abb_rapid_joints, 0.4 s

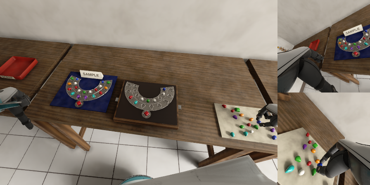R joints -30 30 50 104 58 -61 -20, 256 -589 51, 1 -1 -100, 97 -24 2, 3, tips 15 33 124, 16 59 126, 7 44 72. L joints 53 70 -57 138 39 -90 81, 412 302 200, 2 1 -100, -94 -34 -2, 96, tips 15 12 123, 21 -106 124, 4 -106 125. Torso joints 365. Base. Head -12 53. Camera 121 -16 593, 59 -13 -80, -21 -98 0
T_ROB_R: MoveAbsJ [-30.4,30.5,50.2,103.9,57.5,-60.8,-20.0], vmax, fine, tool0;
T_ROB_R: g_MoveTo 3.0;
T_ROB_R: Set_thumb [14.9,33.2,124.3];
T_ROB_R: Set_index [15.7,58.5,125.6];
T_ROB_R: Set_middle [6.6,43.9,72.0];
T_ROB_L: MoveAbsJ [53.5,69.6,-56.9,137.7,38.5,-90.3,81.1], vmax, fine, tool0;
T_ROB_L: g_MoveTo 96.0;
T_ROB_L: Set_thumb [15.2,12.0,123.1];
T_ROB_L: Set_index [21.2,-105.7,124.2];
T_ROB_L: Set_middle [4.1,-106.2,125.3];
Set_torso [365.4];
Set_base [0.0,0.0,0.0];
Set_head [-12.1,53.0];

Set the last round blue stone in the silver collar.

T_ROB_R: MoveAbsJ [-25.6,30.4,39.8,116.4,47.5,-65.9,-7.8], vmax, fine, tool0;
T_ROB_R: g_MoveTo 0.0;
T_ROB_R: Set_thumb [15.1,35.5,123.8];
T_ROB_R: Set_index [15.6,55.9,124.4];
T_ROB_R: Set_middle [6.6,43.8,72.4];
